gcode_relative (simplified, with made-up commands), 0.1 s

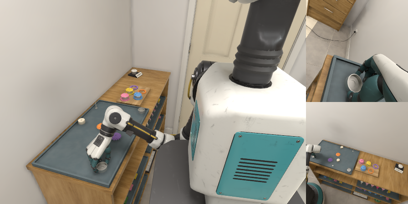R 390 -155 33, 1 2 -100, 45 89 2, 24, tips 15 19 124, 15 74 125, 7 43 71, -10 41 63, -22 40 57. Base. Camera 139 305 650, 9 -85 -52, -99 -13 4

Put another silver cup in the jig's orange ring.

G91 G1 X-0.2 Y0.0 Z9.5 A0.0 B0.0 C0.0 S9.5
